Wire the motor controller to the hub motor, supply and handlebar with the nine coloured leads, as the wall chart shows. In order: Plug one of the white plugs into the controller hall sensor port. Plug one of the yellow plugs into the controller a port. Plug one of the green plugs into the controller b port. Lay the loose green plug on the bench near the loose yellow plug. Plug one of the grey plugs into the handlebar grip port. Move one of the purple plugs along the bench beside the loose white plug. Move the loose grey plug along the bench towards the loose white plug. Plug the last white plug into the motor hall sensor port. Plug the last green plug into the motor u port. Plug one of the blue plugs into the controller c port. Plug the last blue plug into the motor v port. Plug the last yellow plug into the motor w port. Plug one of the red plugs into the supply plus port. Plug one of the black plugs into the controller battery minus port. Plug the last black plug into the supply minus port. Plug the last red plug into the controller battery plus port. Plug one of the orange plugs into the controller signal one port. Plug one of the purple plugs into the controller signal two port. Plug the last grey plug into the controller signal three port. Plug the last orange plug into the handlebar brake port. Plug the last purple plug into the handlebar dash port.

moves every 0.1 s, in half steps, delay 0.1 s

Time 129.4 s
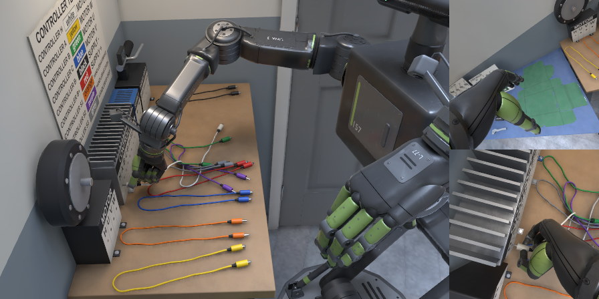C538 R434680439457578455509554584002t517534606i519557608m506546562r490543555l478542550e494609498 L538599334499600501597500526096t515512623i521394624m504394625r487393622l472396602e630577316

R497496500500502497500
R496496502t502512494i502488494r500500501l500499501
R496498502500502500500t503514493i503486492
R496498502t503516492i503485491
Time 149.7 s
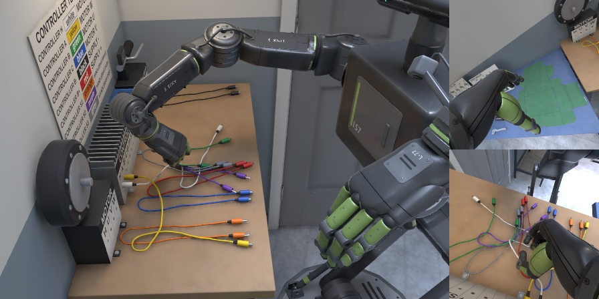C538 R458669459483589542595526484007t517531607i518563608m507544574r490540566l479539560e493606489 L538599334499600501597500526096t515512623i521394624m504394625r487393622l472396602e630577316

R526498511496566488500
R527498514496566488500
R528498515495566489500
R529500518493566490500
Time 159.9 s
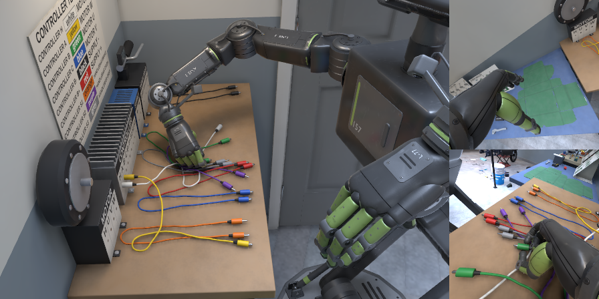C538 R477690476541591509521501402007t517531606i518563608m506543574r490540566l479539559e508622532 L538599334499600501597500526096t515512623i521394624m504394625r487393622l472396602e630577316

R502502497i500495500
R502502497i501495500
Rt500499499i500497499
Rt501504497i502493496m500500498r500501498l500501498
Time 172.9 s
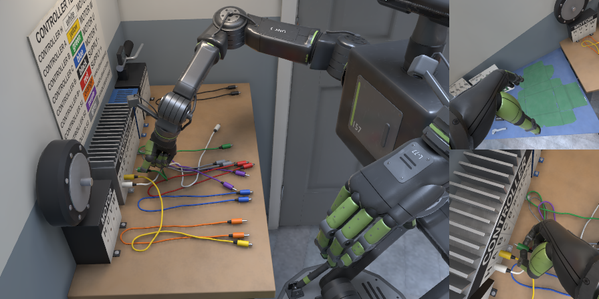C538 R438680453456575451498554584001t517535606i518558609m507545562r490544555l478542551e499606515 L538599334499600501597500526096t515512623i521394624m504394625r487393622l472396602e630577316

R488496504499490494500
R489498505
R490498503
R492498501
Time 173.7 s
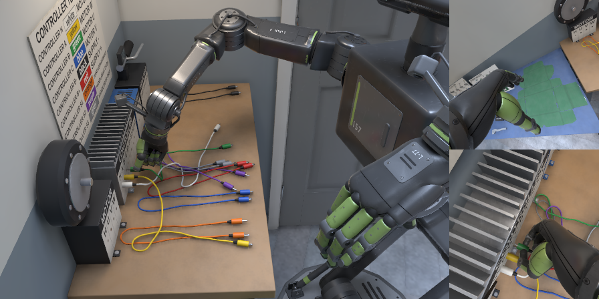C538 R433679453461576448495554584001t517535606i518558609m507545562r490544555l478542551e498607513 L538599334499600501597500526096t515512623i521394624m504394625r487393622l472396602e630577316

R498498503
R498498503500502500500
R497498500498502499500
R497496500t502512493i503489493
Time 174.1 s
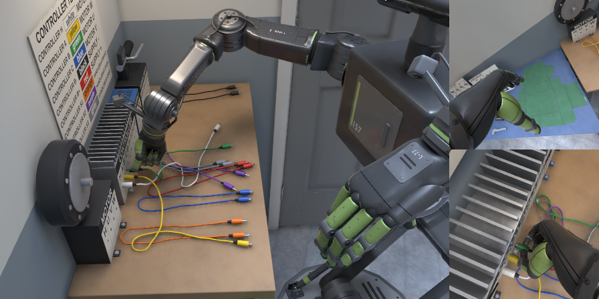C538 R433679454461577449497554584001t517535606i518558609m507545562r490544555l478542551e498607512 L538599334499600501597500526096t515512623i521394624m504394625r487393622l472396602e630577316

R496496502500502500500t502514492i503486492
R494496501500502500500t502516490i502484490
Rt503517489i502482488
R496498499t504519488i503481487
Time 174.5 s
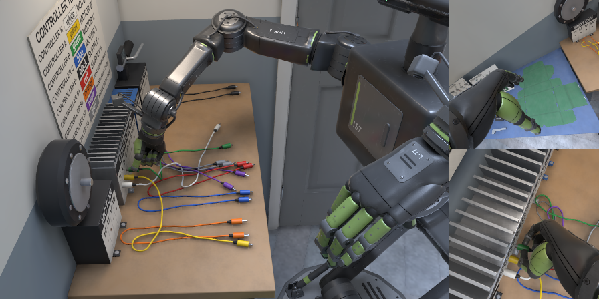C538 R432679454462577450499554584001t516536606i520559609m507545562r490544555l478542551e498607512 L538599334499600501597500526096t515512623i521394624m504394625r487393622l472396602e630577316

Rt504521486i503479485
hold
hold
R494498498500506503500
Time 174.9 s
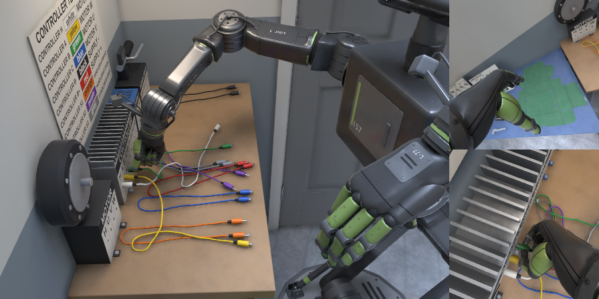C538 R432679454462577450499554584001t516536606i519559609m507545562r490544555l478542551e498607511 L539599334499600501597500526096t515512623i521394624m504394625r487393622l472396602e630577316

R491498499500510503500
R488498499500510503500
R488498499500508500500
R486498500500506497500
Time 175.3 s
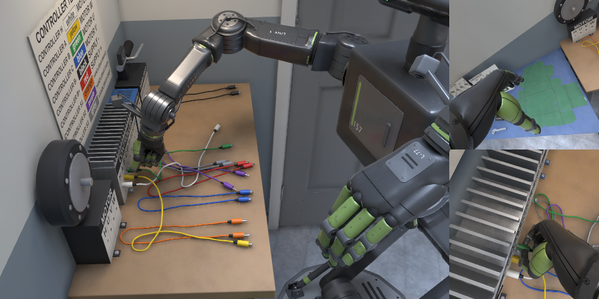C538 R431679453458577453504554584001t515536606i518559609m507545562r490544555l478542551e497607509 L539599334499600501597501526096t515512623i521394624m504394625r487393622l472396602e630577316

R484496501500506497500
R482496502500504497500
R480496501498504499500
R480496501500504500500
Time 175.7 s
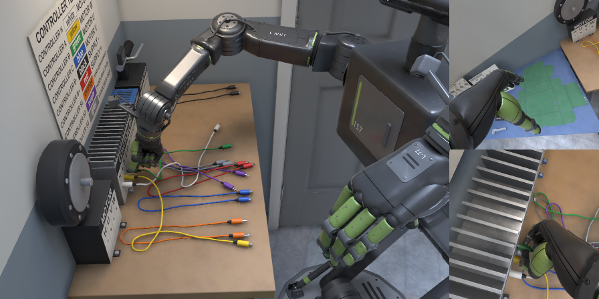C538 R430679453458578454509554584000t514537605i518559609m507545562r490544555l478542551e496608507 L539598334499600501597501526096t515512623i521394624m504394625r487393622l472396602e630577316

R483496500500504500500t507520487
R483496500
R483496500500502500500
R487496501499498502500
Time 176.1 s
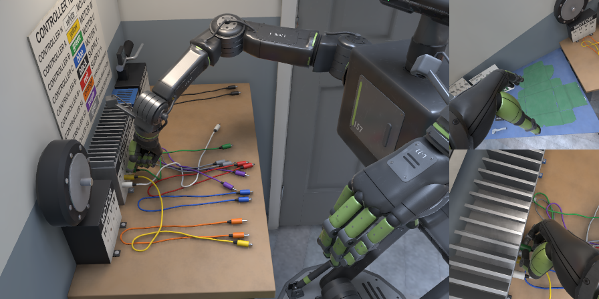C538 R430679453458579455511553584000t513537605i518559609m507545562r490544555l478542551e496608506 L539598334499600501597501526096t515512623i521394624m504394625r487393622l472396602e630577316

R493498503499494504500
R499498504498492506500
R504498505498492506500
R505498503
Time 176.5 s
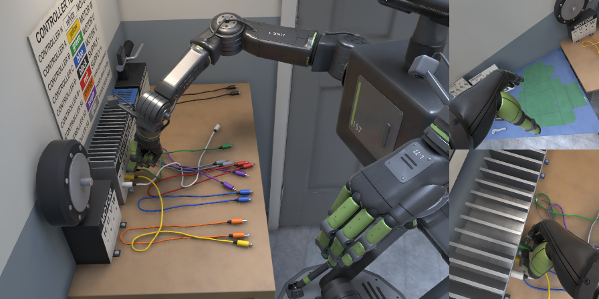C538 R430679453458577452505554584001t515536606i519559609m507545562r490544555l478542551e497608509 L538599334499600501597500526096t515512623i521394624m504394625r487393622l472396602e630577316

hold
Rt504517490i503482488
Rt503512493i502486491m500500499l500500499
Rt503509495i502489493
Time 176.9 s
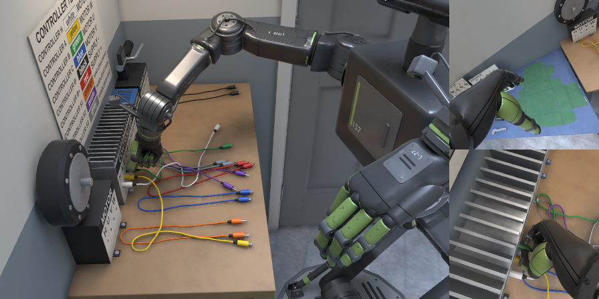C538 R430680453458577452504554584001t516536606i520559609m507545562r490544555l478542550e497608509 L538599334499600501597500526096t515512623i521394624m504394625r487393622l472396602e630577316

Rt502510494i500488492
R499496502t502513493i499486491m500500501l500500501
Rt502507497i501493496
R502500501t501500500i504500500m500501500l501500500
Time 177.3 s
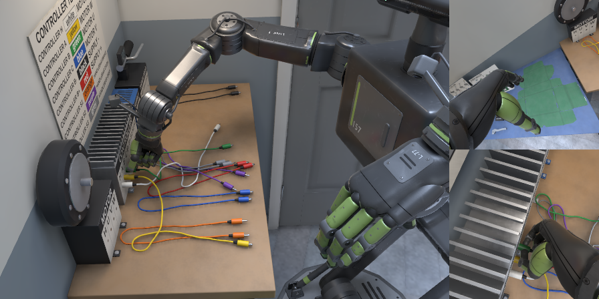C538 R430679453458577452504554584001t515536606i518558609m507545562r490544555l478542550e497608509 L538599334499600501597500526096t515512623i521394624m504394625r487393622l472396602e630577316

R509492509t501498500i504502501m500500499l500500499
R519476518t500495501i502504500
R532464530503512500500t499489500i500511500m500499503r500499502l500499501
R547462538507532500500t500492500i497509499m500499506r500498506l501499503
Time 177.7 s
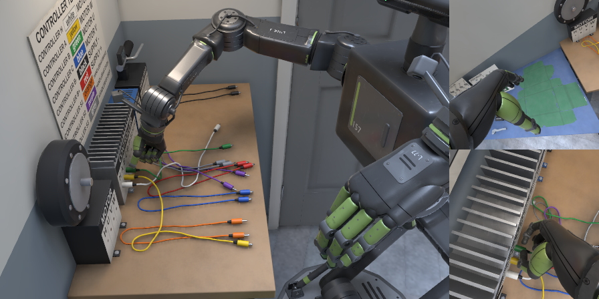C538 R434675457456577454507554584009t516530607i522563609m507545562r490543556l478542550e499605513 L538599334499600501597500526096t515512623i521394624m504394625r487393622l472396602e630577316

R557466538510548500500t501495500m499500507r500498504l501498506e508468506
R559476534512558496500i497501499m499500506r500498506l501499504e503470492
R556484532512562494500i498500499m500500506r500499505l501499505
R552490527512564494500m500499505r500499505l500499504
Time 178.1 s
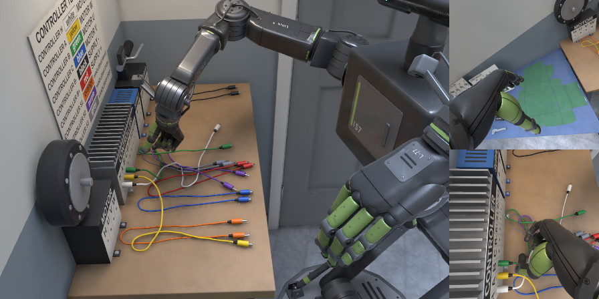C538 R445670465444581481541547578016t517525607i518569608m506544571r490540563l479540556e500599513 L539598334499600501597500526096t515512623i521394624m504394625r487393622l472396602e630577316

R550496526512566494500r500500502l500499504
R547498524510566493500r500500502l500500502
R544498524508564489500m500500501
R543498523508564489500
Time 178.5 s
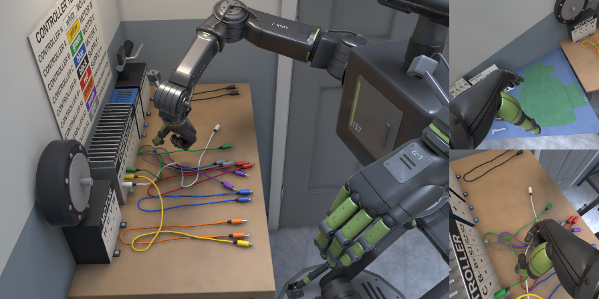C538 R455670472448584514576538553016t517525607i518569608m506544574r490540566l478539559e498600509 L538599334499600501597500526096t515512623i521394624m504394625r487393622l472396602e630577316

R541498522505564489500
R541500522504562488500
R541500525504562488500
R540498523502564487500
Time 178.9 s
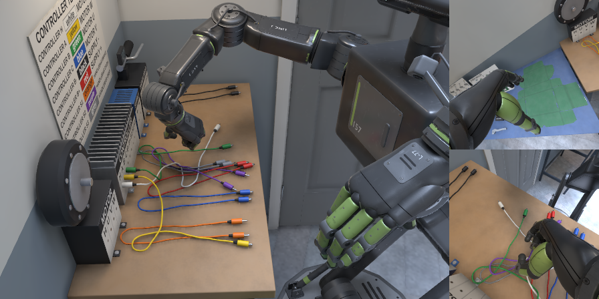C538 R465670477468587537595529513016t517525607i518569608m506544574r490540566l478539560e498603510 L538599334499600501597500526096t515512623i521394624m504394625r487393622l472396602e630577316

R540498523499564487500e507508525
R539498525499564487500e511506533
R540498526496564488500
R542500527495562487500
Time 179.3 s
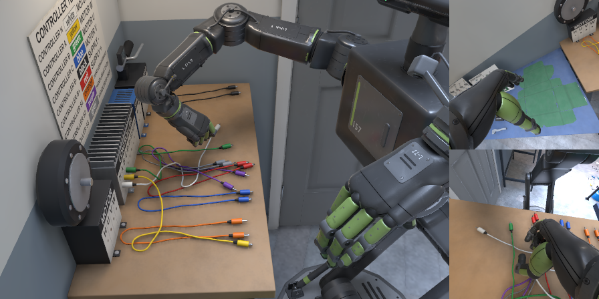C538 R474670482497589545592520466016t517525607i518569608m506544574r490540566l478539560e500604517 L538599334499600501597500526096t515512623i521394624m504394625r487393622l472396602e630577316

R544504528494562488500
R545508527493564490500
R545516527493564490500
R544526528490562490500
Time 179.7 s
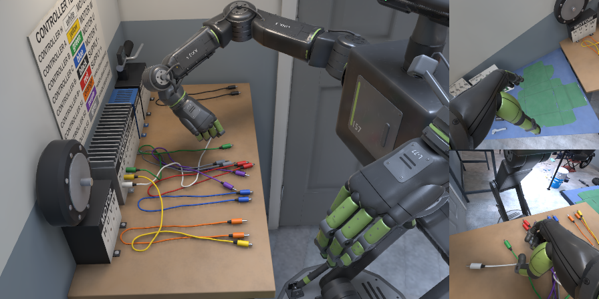C538 R485672487525590535567510427016t517525607i518569608m506544574r490540566l478539560e508608532 L538599334499600501597500526096t515512623i521394624m504394625r487393622l472396602e630577316

R539540525489560492500
R532552520489558495500
R521556515491546496500
R511552508494528498500
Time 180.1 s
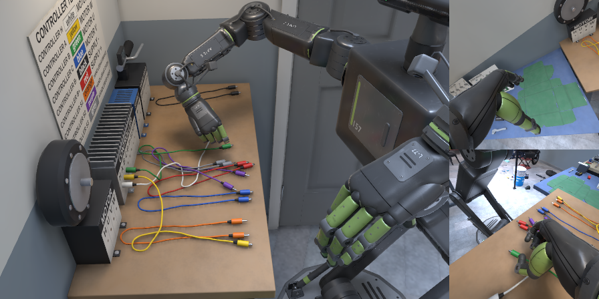C538 R492683491540591515532501405016t517525607i518569608m506544574r490540566l478539560e519614545 L539598334499600501597500526096t515512623i521394624m504394625r487393622l472396602e630577316

R503536502497512500500
R502516501
hold
R501498498500500500500
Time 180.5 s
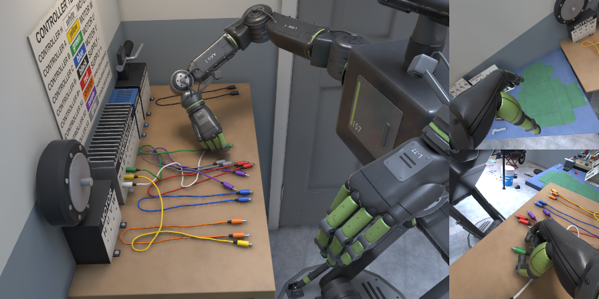C538 R493688491541591512527500404016t517525607i518569608m506544574r490540566l478539560e520616546 L538599334499600501597500526096t515512623i521394624m504394625r487393622l472396602e630577316

hold
R502504501t501505500i500495500
R504514505500496500500
R504518508i500495500e491498496
R502516504i501495500e496498495
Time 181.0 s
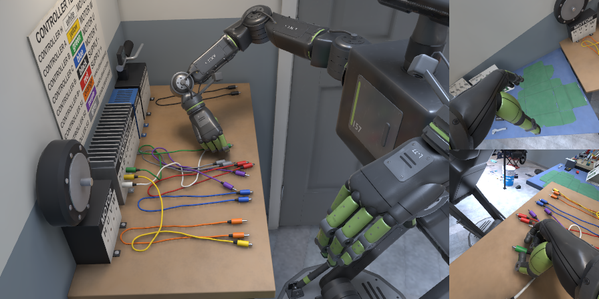C538 R493690492541591512528500404009t518530607i518564608m506544574r490540566l478539560e520616545 L538599334499600501597500526096t515512623i521394624m504394625r487393622l472396602e630577316

R500510500t500501500i501495500
Rt500502500i501495500
Rt499503500i500495500
Rt500504500i500495500
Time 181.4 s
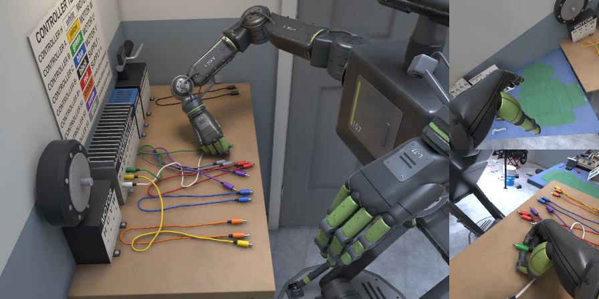C538 R493692492541591512528500404004t518532607i519558608m506544574r490540566l478539560e519617544 L538599334499600501597500526096t515512623i521394624m504394625r487393622l472396602e630577316

Ri500495500
Rt500501498i500498498r500500499
Rt501506496i502494495m500500497r500500497l500500498
Rt501511494i502490493l501500497
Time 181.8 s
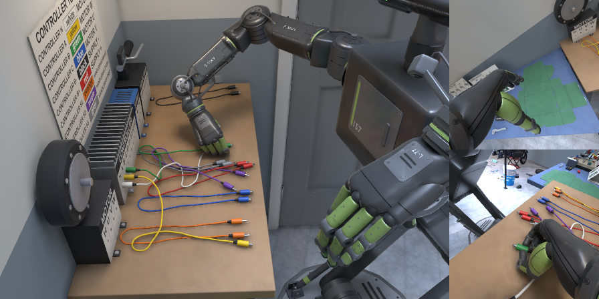C538 R493692492540591512528500404002t518533606i519557608m506544574r490540565l478539559e519617544 L538599334499600501597500526096t515512623i521394624m504394625r487393622l472396602e630577316

Rt501511494m500500497r500500497
Rt501510495m500500497r500500497l501501497
Rt500506497i501493496m500500497r500500497
R502488501t500508496i502491495m500500497r500500497l500500498
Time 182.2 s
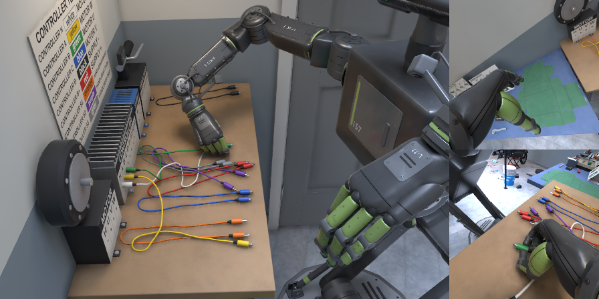C538 R493692492541591512528500404002t518534606i518557608m506544569r490540561l479540555e519617544 L538599334499600501597500526096t515512623i521394624m504394625r487393622l472396602e630577316

R501468506500498500500t500509496i502490495m500500497r500500497l500500498
R497448522500492500500m500500497l500500498
R488438548500482500500m500500497r500501497l500501498
R481450575500470500500t501510494i502489493m500500497l500501498
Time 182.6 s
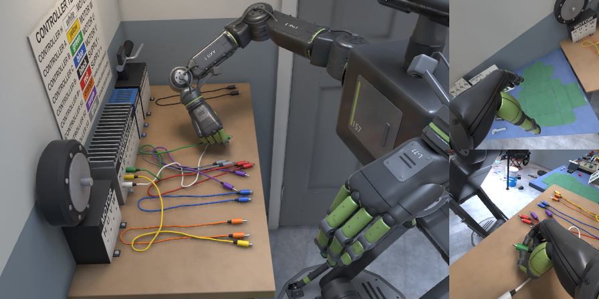C538 R492682498539591515535500406002t518534607i518557608m506544566r490541558l479540553e521614546 L538599334499600501597500526096t515512623i521394624m504394625r487393622l472396602e630577316

R476470596500458500500t501513493i503487492
R472488608501450498500t501515492i503485490m500501498r499501499l500501499
R475498612501444498500t502517490i504483488
R481504614503442500500t502519489i504482487r499501499e484494484
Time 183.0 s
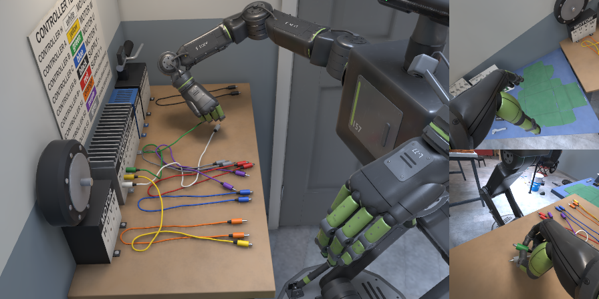C538 R486679520532591527564500424002t518534606i519557608m506545563r490542556l478542551e519614544 L538599334499600501597500526096t515512623i521394624m504394625r487393622l472396602e630577316

R488508614502442501500t502520487i504480485r500502499
R494510616502442501500
R501516616503444500500
R508518613503452500500
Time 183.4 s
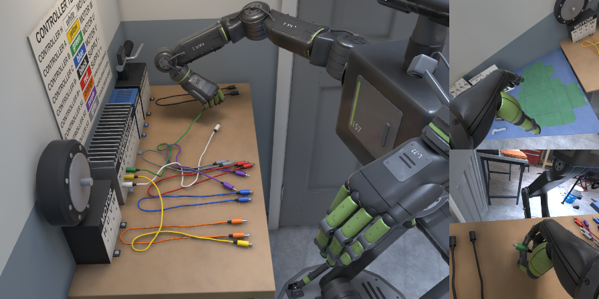C538 R484681546518591538590500456002t518534606i519557608m506545563r490543556l478542551e519614544 L538599334499600501597500526096t515512623i521394624m504394625r487393622l472396602e630577316

R512518607501460498500
R512516590501470498500
R509512567502482501500
R507506542502492501500t502518489i504481486
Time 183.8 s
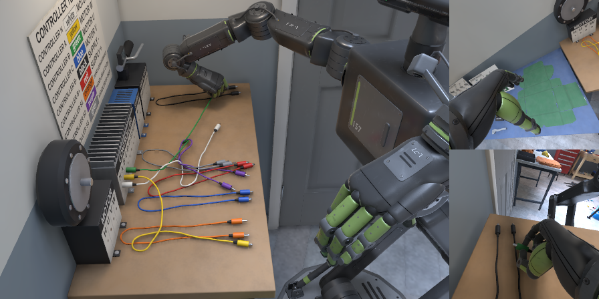C538 R486685565510591541597500477002t518534606i519557608m506545563r490543556l478542551e523615548 L538598334499600501597500526096t515512623i521394624m504394625r487393622l472396602e630577316

R504502518t501514492i503485490m500501499l500501499
Rt500509495i502489493r500500499
Rm500500499
hold
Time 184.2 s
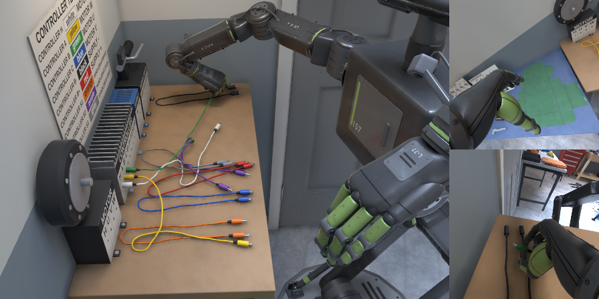C538 R486685568509591541598500478002t518534607i518557608m506546562r490543555l478543550e524615548 L538598334499600501597500526096t515512623i521394624m504394625r487393622l472396602e630577316

Rl500499500
hold
hold
R502496504
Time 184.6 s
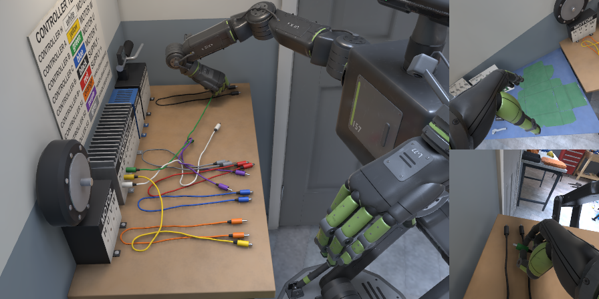C538 R486685568509591541598500478002t518534606i518557608m506545562r490543555l477542550e524615548 L538598334499600501597500526096t515512623i521394624m504394625r487393622l472396602e630577316

R505496511
R508496516
R511494520
R511494523
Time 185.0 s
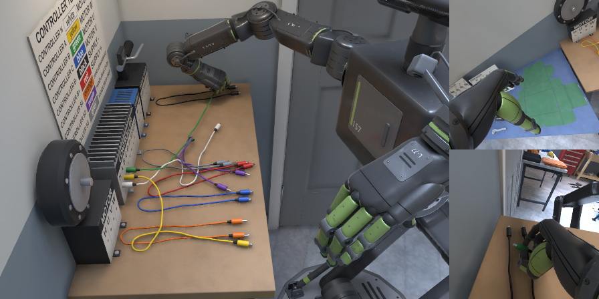C538 R487685571509591541598500478002t518534606i518557608m506545562r490543555l477542550e525615549 L538598334499600501597500526096t515512623i521394624m504394625r487393622l472396602e630577316

R513494524
R513494524
R511494523
R507494517
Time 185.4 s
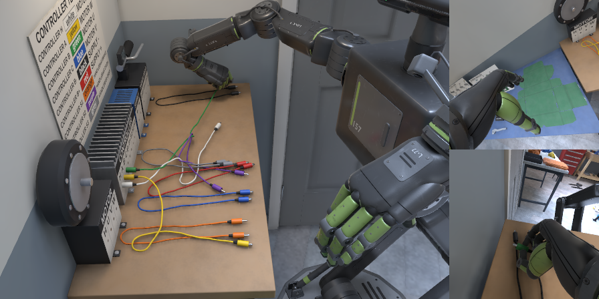C538 R490684576509591541598500478002t518534606i518557608m506545562r490543555l477542550e528615551 L538598334499600501597500526096t515512623i521394624m504394625r487393622l472396602e630577316

R505496511
R504498505
hold
hold
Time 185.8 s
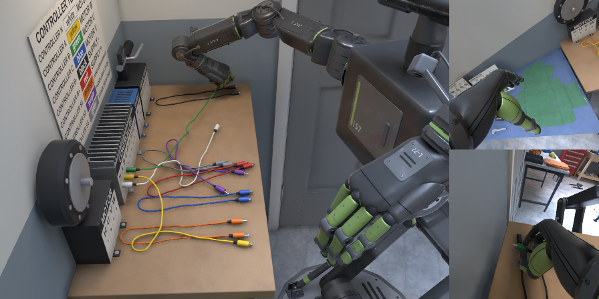C538 R490684578509591541598500478002t518534606i518557608m506545562r490543555l477542550e528615551 L538598334499600501597500526096t515512623i521394624m504394625r487393622l472396602e630577316

hold
hold
hold
hold
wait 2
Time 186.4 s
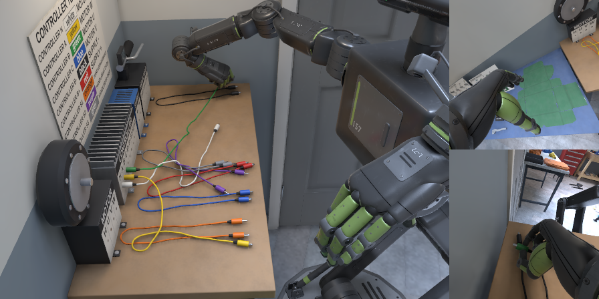C538 R490684578509591541598500478002t518534606i518557608m506545562r490543555l477542550e528615551 L538598334499600501597500526096t515512623i521394624m504394625r487393622l472396602e630577316

R498488479
R494478454500496500500e500486497
R489468429500486500500
R488458410500476500500
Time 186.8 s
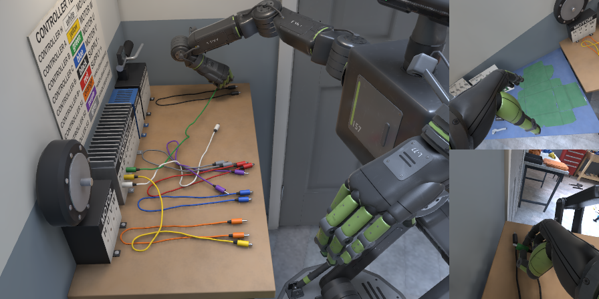C538 R489681571508591542598500481002t518534606i518557608m506545562r490543555l477542550e528613551 L538598334499600501597500526096t515512623i521394624m504394625r487393622l472396602e630577316

R487452398500468500500i502488492m500500501r500500501l501500501e495472494
R484452391500462500500t501512494i503486491e478460482
R484450388500456500500t501514493i501484489e472450473
R487450388500452500500t503517490i499484488e469452468
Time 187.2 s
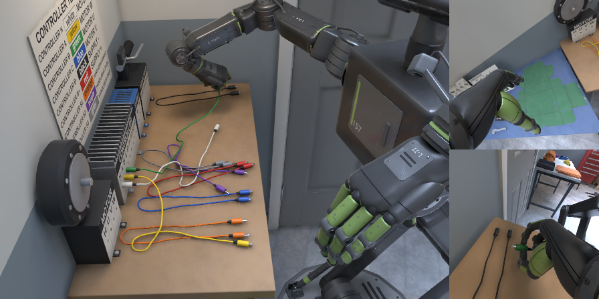C538 R485671549497590543600501506002t516533607i522556608m506545562r490543556l478542551e525605548 L539598334499600501597500526096t515512623i521394624m504394625r487393622l472396602e630577316

R488450389500450500500t503519489i502482486e466452461
R487450390500448497500t503520487i504480484e462450453
R486450392500444497500e463454449
R484450391500440500500e467456450
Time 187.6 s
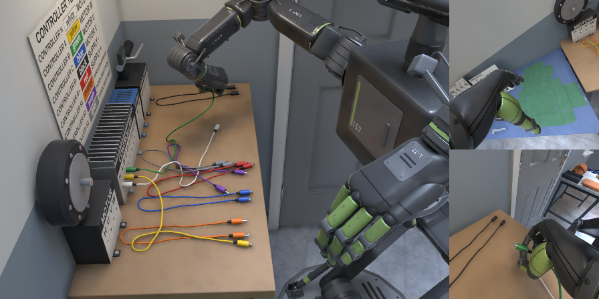C538 R481661524481590539590500544002t517534607i519556608m506545562r490543556l478542551e517595539 L538598334499600501597500526096t515512623i521394624m504394625r487393622l472396602e630577316

R486452392500438500500t503520488e469458446
R486450395498438499500e473456441
R486450395498436499500e478454441
R485452396500434500500e487442435
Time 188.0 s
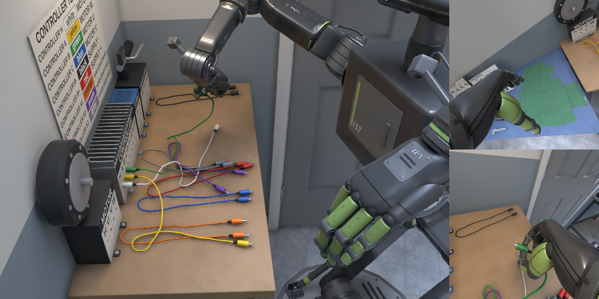C538 R477650500466590526560500580002t517534607i519556608m506545562r490543556l478542551e512585526 L538599334499600501597500526096t515512623i521394624m504394625r487393622l472396602e630577316

R485454396500434500500t502516491i503483488e494442437
R485454396500434500500t502512494i503487491m500500499r499501499l500501499e498454444
R484458398498434499500t502510495i502489492e498468454
R481462398498434499500t501509496i502490493r500500499e497474459
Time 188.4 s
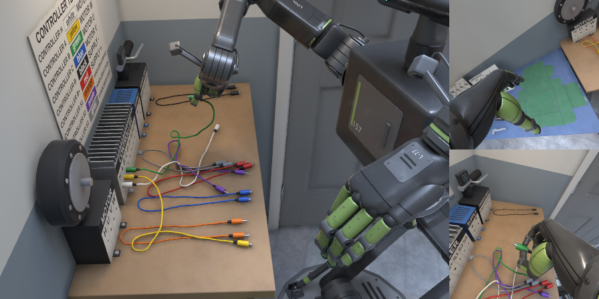C538 R473641476458590507514499599002t518534607i518556608m506545562r490544555l478542551e510575514 L538599334499600501597500526096t515512623i521394624m504394625r487393622l472396602e630577316

R478466396500434500500l500499500e496480460
R476470395500434500500t501511494i503488491m500500501r500499500e497486463
R477474391498434499500t501513493i503486490e497490466
R478478389497434500500t502515492i504484489e493494468
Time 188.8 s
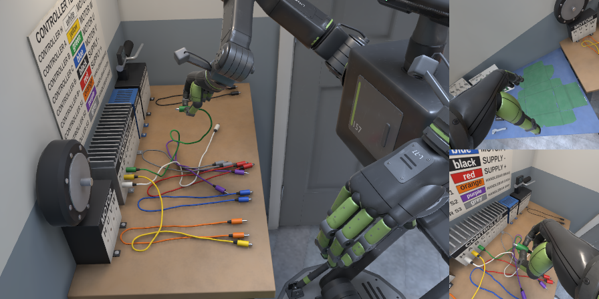C538 R469634452461591486465499594002t518534607i518556608m506545562r490543555l477542550e510571505 L538599334499600501597500526096t515512623i521394624m504394625r487393622l472396602e630577316

R483498390499434502500t502517490i504483487e482512470
R489522391499436502500t502519488i504481485e474528471
R497550400498438499500t502520488i505480485
R505572413498438499500
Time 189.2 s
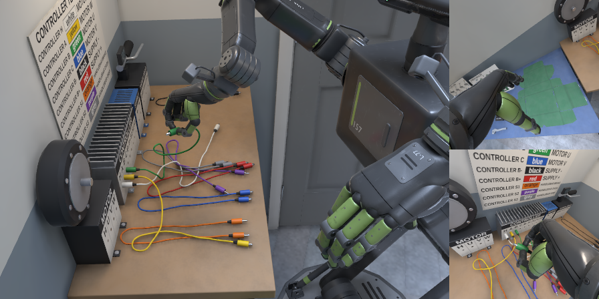C538 R466635427472591470425499567002t518534607i519556608m506545563r490543555l477542550e505576497 L539599334499600501597500526096t515512623i521394624m504394625r487393622l472396602e630577316

R512588425497440500500
R516594433496444499500
R517598434497448498500
R515598434498452499500e474558467
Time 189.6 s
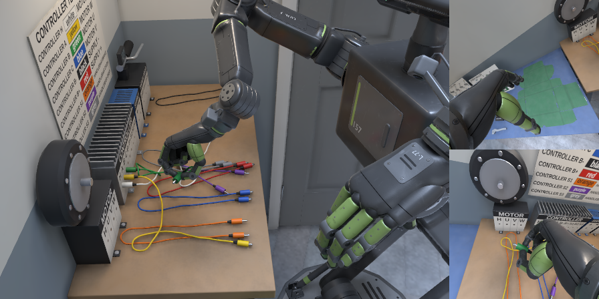C538 R469654409488591460404500528002t518534607i518556608m506545563r490543555l477542550e498588493 L538599334499600501597500526096t515512623i521394624m504394625r487393622l472396602e630577316

R516600436497454500500e478560462
R515602437497458500500
R513600450498464499500
R509596463498470499500
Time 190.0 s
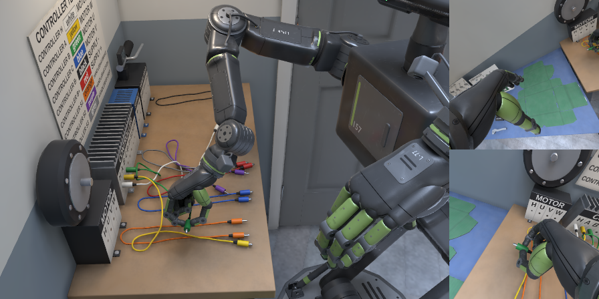C538 R473676394502591459400500495002t518534607i518556608m506545563r490543555l477542550e494601484 L538599333499600501597500526096t515512623i521394624m504394625r487393622l472396602e630577316

R506580477498480499500
R503560492498490499500
R502532501
R500510503499500502500t502516491i504483487
